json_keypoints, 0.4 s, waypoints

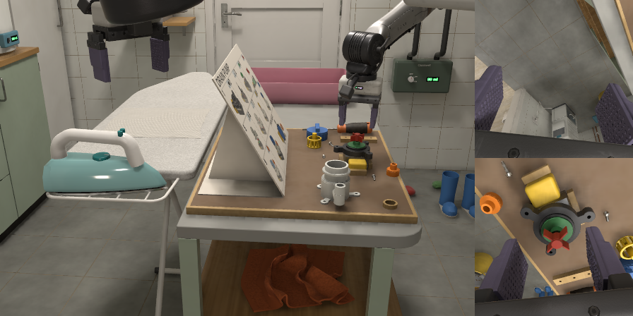R 343 -113 141, 0 0 -100, 86 51 0, 60. L 360 466 351, 0 0 -100, 0 -100 0, 94. Base. Camera -378 854 523, 72 -59 -38, -64 -77 -1
{"right": {"points": [342.1, -112.7, 260.9, 308.1, -133.2, 140.7, 377.3, -92.2, 141.1]}, "left": {"points": [360.2, 465.8, 470.7, 360.2, 408.7, 350.7, 360.1, 522.7, 350.6]}, "base": [0.0, 0.0, 0.000]}

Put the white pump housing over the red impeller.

{"right": {"points": [277.6, -23.5, 253.5, 249.0, -70.8, 133.5, 307.4, 22.9, 133.5]}, "left": {"points": [360.3, 466.2, 470.9, 360.3, 409.2, 350.9, 360.2, 523.2, 350.9]}}
